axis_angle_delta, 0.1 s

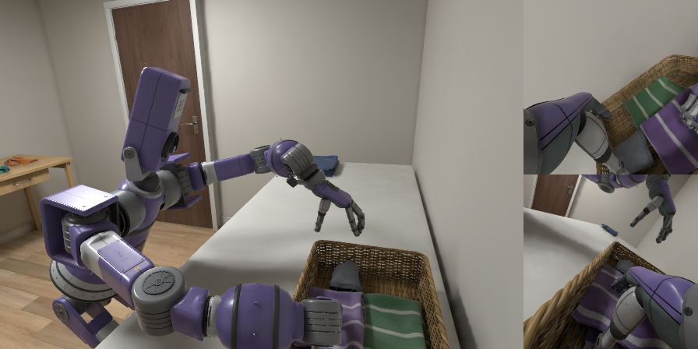R 638 -100 815, -5 21 -98, 1 98 21, 96, tips 15 -12 123, 21 105 124, 4 106 125, -12 106 122. L 647 114 979, 5 0 -100, -100 -1 -5, 93, tips 15 8 124, 21 -98 127, 4 -102 125, -12 -103 121. Base. Camera 738 -693 1393, -34 89 -30, 94 34 -5

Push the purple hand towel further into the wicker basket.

right position: -0.1 0.0 -0.1; thumb: 0.1 0.0 0.0; index: 0.0 0.1 0.0; middle: 0.0 0.0 0.0; ring: 0.0 0.0 0.0
left position: 0.0 0.0 0.0; gripper: 9.3; thumb: 0.0 0.0 0.0; index: 0.0 -0.4 -0.2; middle: 0.0 0.0 0.0; ring: 0.0 0.0 0.0
base: 0.0 0.0 0.0
